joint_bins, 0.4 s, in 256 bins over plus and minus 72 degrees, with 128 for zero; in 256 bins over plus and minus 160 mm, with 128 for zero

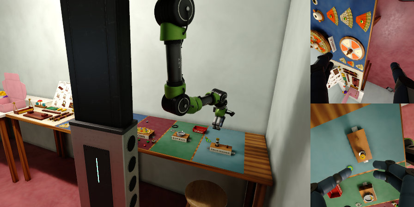R joints 28 -2 94 9 -54 165, 474 -418 954, 0 0 -100, -96 28 0, 42, tips 0 -30 130, 12 29 131, -12 29 131. L joints 33 -23 128 -28 -111 -35, 282 427 1048, 33 34 -88, -94 6 -33, 126, tips 0 75 145, 12 -74 147, -12 -74 147. Torso joints 834. Base. Camera -689 -454 1441, 89 36 -29, 38 -93 0

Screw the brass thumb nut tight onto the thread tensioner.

done
